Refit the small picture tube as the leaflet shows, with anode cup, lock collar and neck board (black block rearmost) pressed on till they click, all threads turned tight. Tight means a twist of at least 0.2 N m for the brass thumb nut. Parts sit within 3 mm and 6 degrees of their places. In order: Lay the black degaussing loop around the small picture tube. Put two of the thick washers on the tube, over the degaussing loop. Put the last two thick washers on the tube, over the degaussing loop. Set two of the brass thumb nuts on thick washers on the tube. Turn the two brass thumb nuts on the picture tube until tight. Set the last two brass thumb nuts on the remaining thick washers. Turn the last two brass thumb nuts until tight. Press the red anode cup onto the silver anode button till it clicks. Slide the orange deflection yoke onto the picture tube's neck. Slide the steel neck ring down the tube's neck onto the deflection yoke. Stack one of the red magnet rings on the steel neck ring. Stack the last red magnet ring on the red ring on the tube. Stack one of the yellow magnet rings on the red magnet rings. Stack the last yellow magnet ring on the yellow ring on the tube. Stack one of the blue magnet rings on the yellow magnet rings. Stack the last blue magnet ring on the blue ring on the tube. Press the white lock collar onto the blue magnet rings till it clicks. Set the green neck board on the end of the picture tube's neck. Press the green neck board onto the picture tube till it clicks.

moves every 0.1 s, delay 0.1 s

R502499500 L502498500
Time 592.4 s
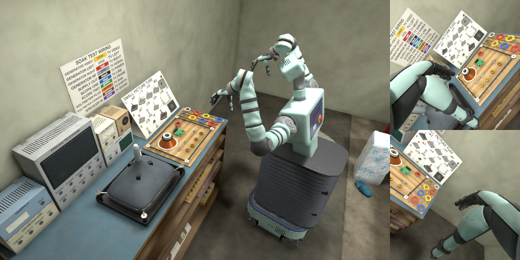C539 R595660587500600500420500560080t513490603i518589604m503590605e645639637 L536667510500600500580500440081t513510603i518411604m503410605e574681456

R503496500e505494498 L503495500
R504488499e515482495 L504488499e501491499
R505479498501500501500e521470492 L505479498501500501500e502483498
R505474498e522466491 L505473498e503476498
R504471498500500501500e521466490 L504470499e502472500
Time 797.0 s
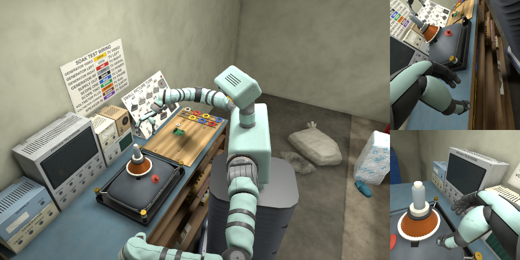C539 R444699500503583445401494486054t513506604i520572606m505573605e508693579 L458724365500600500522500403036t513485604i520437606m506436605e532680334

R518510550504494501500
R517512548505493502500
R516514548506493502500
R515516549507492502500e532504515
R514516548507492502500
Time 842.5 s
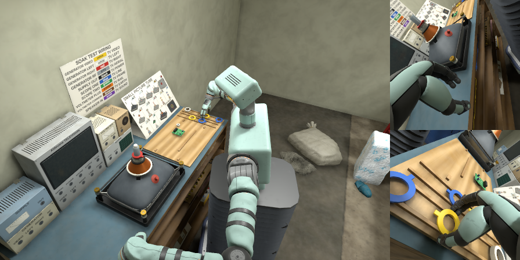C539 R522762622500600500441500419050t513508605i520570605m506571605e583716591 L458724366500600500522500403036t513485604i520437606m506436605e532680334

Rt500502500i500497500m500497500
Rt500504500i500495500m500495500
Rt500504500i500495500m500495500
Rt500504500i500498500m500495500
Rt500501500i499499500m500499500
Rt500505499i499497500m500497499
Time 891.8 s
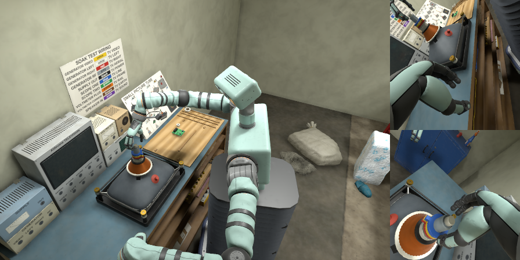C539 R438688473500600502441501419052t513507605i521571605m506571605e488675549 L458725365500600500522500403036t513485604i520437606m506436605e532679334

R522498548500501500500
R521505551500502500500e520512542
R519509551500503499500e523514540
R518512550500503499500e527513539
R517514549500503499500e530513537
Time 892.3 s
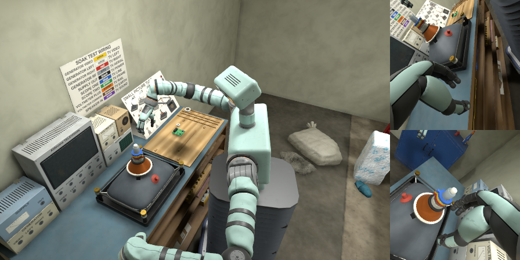C539 R448689498499600501438500421052t513507605i521571605m506571605e500680572 L458725366500600500522500403036t513485604i520437606m506436605e532679334

R516516549500504499500e532513534
R515518550500504499500e535513532
R515518550500504499500e537512529
R515517549501504499500e538511526
R515517549501504499500
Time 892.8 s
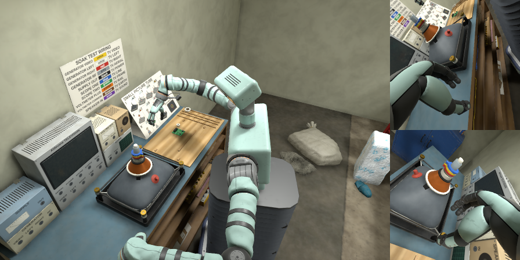C539 R456699525499600501433500426052t513507605i521571605m506571605e520687590 L458724365500600500522500403036t513485604i520437606m506436605e532679334

R516518550500504499500
R516518550500505499500
R515518549500505500500
R515518549501504500500e538506511
R515518549501504499500e535506508
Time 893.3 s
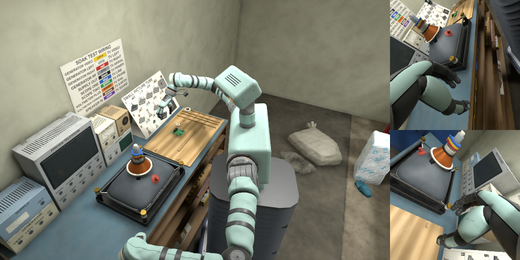C539 R464708551499600500427500432052t513507605i521571605m506571605e543690599 L458724366500600500522500403036t513485604i520437606m506436605e532679334

R515517549500504499500e533505506
R515517549501504500500e531505504
R515518549501504500500e527506502
R515518549500505499500e523507500
R516518549500505499500e519508499 Le499503500
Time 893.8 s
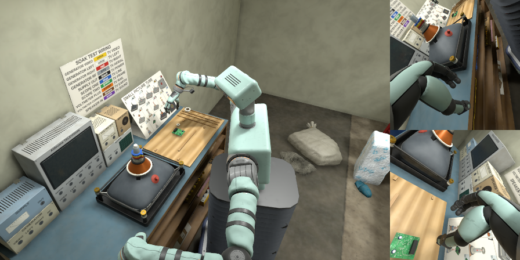C539 R471717575499600500423499437052t513507605i521571605m506571605e557692601 L458724366500600500522500403036t513485604i520437606m506436605e532679334

R516517549501504500500e516508499
R515518549501504500500e512510498
R515518549501505499500
R515517548501505499500
R516518548501504500500
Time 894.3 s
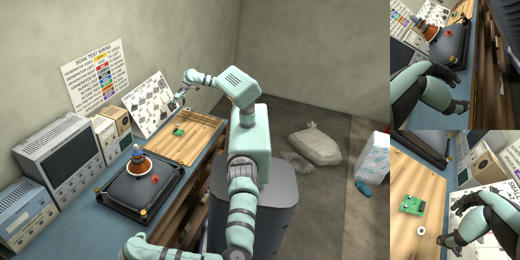C539 R480728605500600500417500444052t513507605i521571605m506571605e566698600 L458724366500600500522500403036t513485604i520437606m506436605e532680334

R516518549501504500500
R515518548500505499500
R515518548501505499500
R513523544501504500500
R511532537501503500500
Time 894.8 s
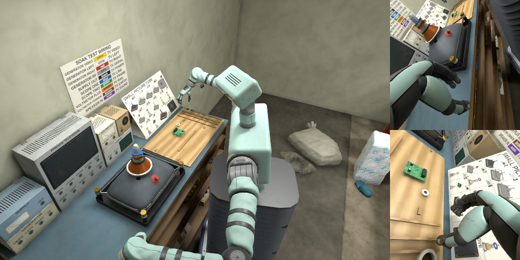C539 R487738631499600499413499451052t513507605i521571605m506571605e561700600 L458724366500600500522500403036t513485604i520437606m506436605e532680334

R508536525
R505532511501501499500
R502522503
R501509500
R501501499501501500500
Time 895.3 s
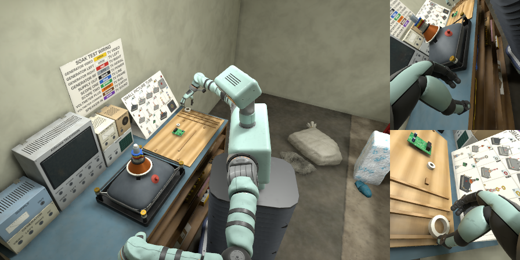C539 R490754640500600499412499453052t513507605i521571605m506571605e554705597 L458724366500600500522500403036t513485604i520437606m506436605e532680334

hold
hold
R500506499
R500512498
R501513499
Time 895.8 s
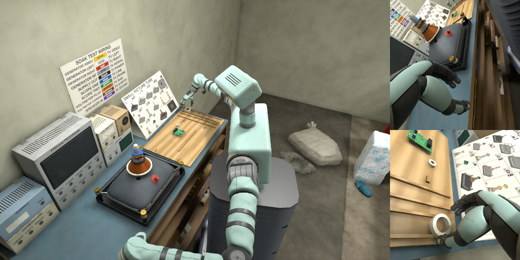C539 R490755640500600500411500454052t513507605i521571605m506571605e554706597 L458724366500600500522500403036t513485604i520437606m506436605e532680334

R501511499
R501507499
hold
hold
hold
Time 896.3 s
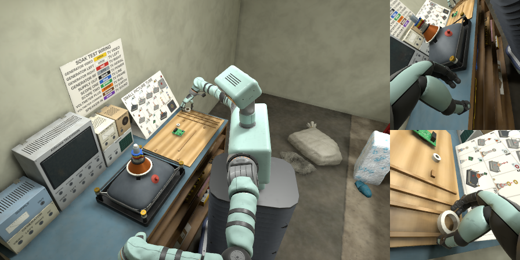C539 R490761640500600500411500454052t513507605i521571605m506571605e552708596 L458724366500600500522500403036t513485604i520437606m506436605e532680334

hold
hold
R500498499
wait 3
Rt500504500i499495500m500495500
hold
Rt500504500i500495500m500495500
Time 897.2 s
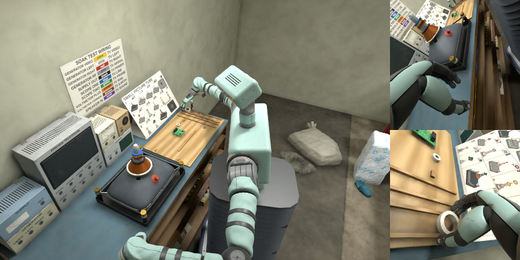C539 R490760640500600500411500453046t513509605i520568605m506568605e552708596 L458724366500600500522500403036t513485604i520437606m506436605e532680334

Rt500504500i500495500m500495500
Rt500504500i500495500m500495500
Rt500504500i500495500m500495500
Rt500500499i500499500m500499500
Rt501513498i499495499m500495498
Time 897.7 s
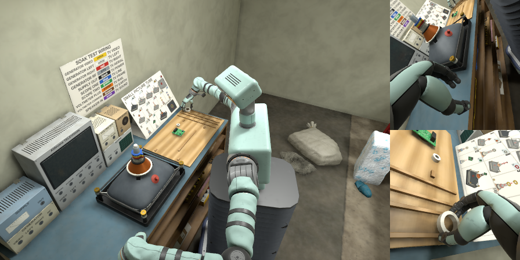C539 R490760640500600500411500453039t513511605i520563606m506563606e552708596 L458724366500600500522500403036t513485604i520437606m506436605e532680334

Rt502526494i499489498m499489497
Rt503534490i498484496m499485495
R501490500m499485495
R501477499t502533489i498481495m500482494
R500464495
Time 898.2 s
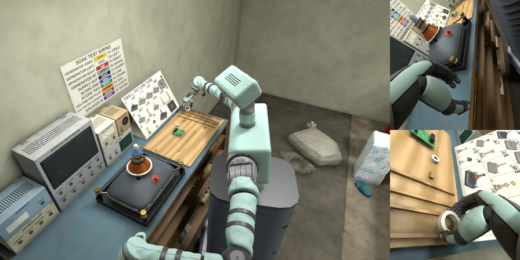C539 R490758640500600500411500453035t514515604i520563605m505563605e553707596 L458724366500600500522500403036t513485604i520437606m506436605e532680334

R498454489500499500500
R495455478500498500500i498482495
R491463465499497500500
R488471456499496500500
R487476451499496500500
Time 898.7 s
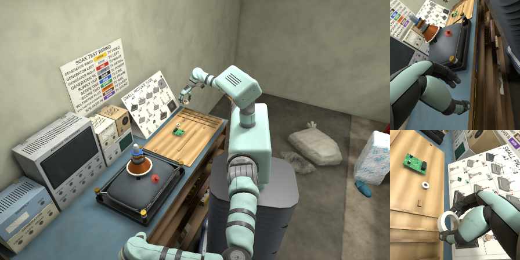C539 R485736625500600501413501450035t513514604i520562605m506562605e564700600 L458724366500600500522500403036t513485604i520437606m506436605e532680334

R487479450499496501500
R486480450499496501500
R486480451498496501500
R486480450498496500500
R486480450499496500500
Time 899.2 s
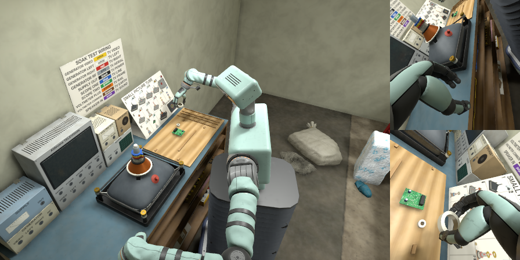C539 R478725598500600501417501444035t513514604i520562605m506562605e565695601 L458724366500600500522500403036t513485604i520437606m506436605e532680334

R486480451499497501500
R486479451499497501500
R487479450499496501500e477494500
R486480450499496501500e474495499
R486480450498496501500e469496497
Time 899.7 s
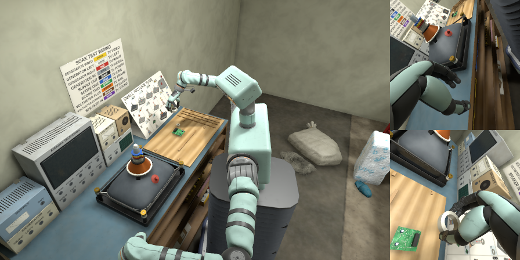C539 R470715571500600501421501439035t513514604i520562605m506562605e555690601 L458724366500600500522500403036t513485604i520437606m506436605e532680334

R486479450498496500500e466497495
R486479450499496500500e463498493
R486479451499496501500e460498490
R486480450499496501500e458498487
R486479450499496501500e456496483
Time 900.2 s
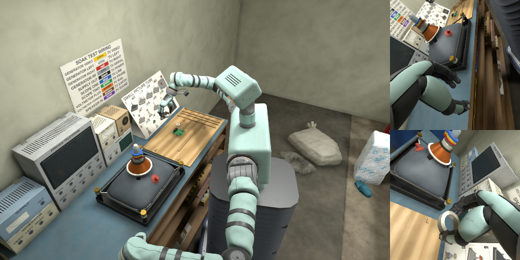C539 R462705544501600500426501433035t513514604i520562605m506562605e535688597 L458724366500600500522500403036t513485604i520437606m506436605e532680334

R486479450499496501500e456495480
R486479450500496501500e456494477
R486479450500496501500
R486479451499496501500
R487479450499496501500
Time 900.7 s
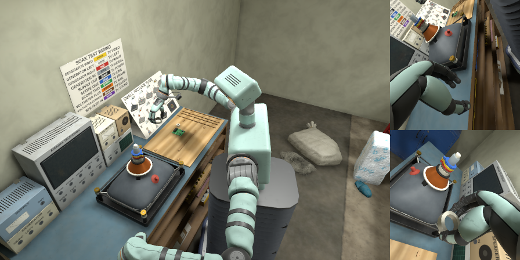C539 R453695517500600501431501428035t513514604i520562605m506562605e511683584 L458725365501600500522500403036t513485604i520437606m506436605e532680334

R487479450499497501500
R486480451499497501500
R486481451499496501500e468490458
R484483450499497501500
R482488450500498501500t504534488
